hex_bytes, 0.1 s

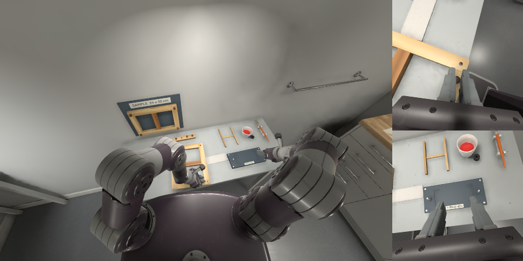R 393 756 405, -14 84 53, 97 0 25, 48. L 35 881 282, 50 85 18, 33 0 -94, 13. Base. Camera 944, 0 80 59, 100 0 0

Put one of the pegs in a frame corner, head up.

8008008008008008007E3853815833800800800FFC800800800
